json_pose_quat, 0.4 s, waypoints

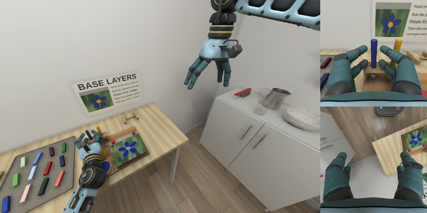R 465 -232 387, 0 0 -100, 0 100 0, 112, tips 19 -66 131, 19 66 131, -19 66 131, -19 -66 131. L 537 290 96, 92 38 0, 38 -92 0, 26, tips 18 21 131, 19 -21 131, -19 -21 131, -19 21 131. Base. Camera 139 -14 547, 79 -12 -60, -16 -99 0
{"right": {"position": [0.465, -0.232, 0.387], "rotation": [0.001, 0.000, -1.000, 0.000], "gripper": 0.112, "thumb": [0.019, -0.066, 0.131], "index": [0.019, 0.066, 0.131], "middle": [-0.019, 0.066, 0.131], "ring": [-0.019, -0.066, 0.131]}, "left": {"position": [0.537, 0.290, 0.096], "rotation": [0.139, -0.694, -0.138, -0.692], "gripper": 0.026, "thumb": [0.018, 0.021, 0.131], "index": [0.019, -0.021, 0.131], "middle": [-0.019, -0.021, 0.131], "ring": [-0.019, 0.021, 0.131]}, "base": [0.000, 0.000, 0.000]}

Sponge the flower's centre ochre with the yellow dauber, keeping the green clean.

{"right": {"position": [0.465, -0.231, 0.387]}, "left": {"position": [0.525, 0.285, 0.097], "middle": [-0.019, -0.021, 0.132], "ring": [-0.019, 0.022, 0.131]}}
